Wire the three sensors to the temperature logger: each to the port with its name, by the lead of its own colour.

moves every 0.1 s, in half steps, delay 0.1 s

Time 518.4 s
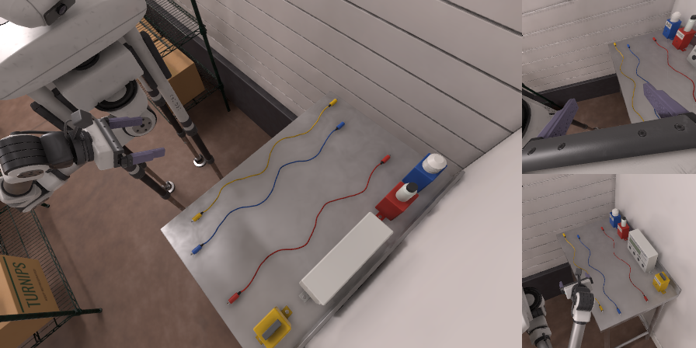C564 R423624339566555550562497422110e320655317

hold
B500502500
B500506500
B500512500
B501519500
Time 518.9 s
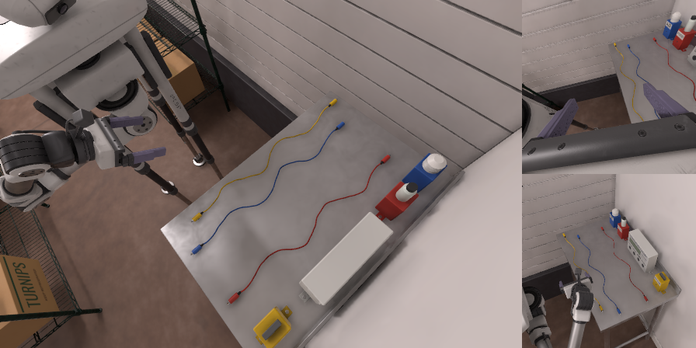C564 R424624341566555550562497422110e322655319

B501526500
B501531500
B501535500
B502538500
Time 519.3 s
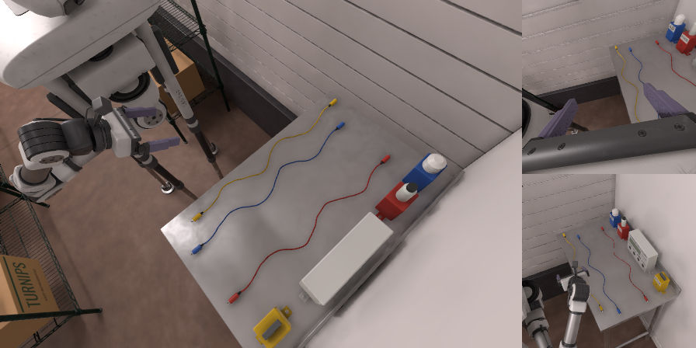C564 R433624349566555550562496422110e331655327

B502541500
B502543500
B501544500
B501544500
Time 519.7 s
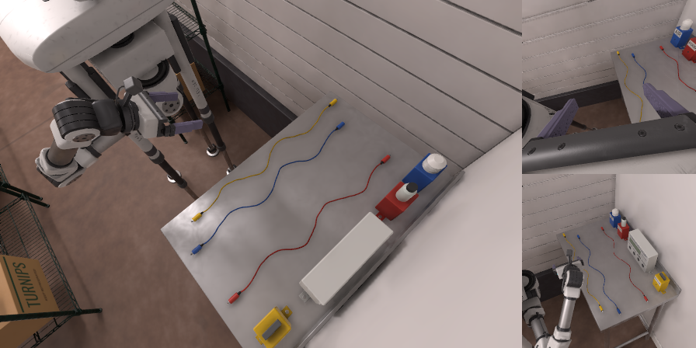C564 R446624360566555550562497422110e344655338

B501542500
B502540500
B502537500
B501533500
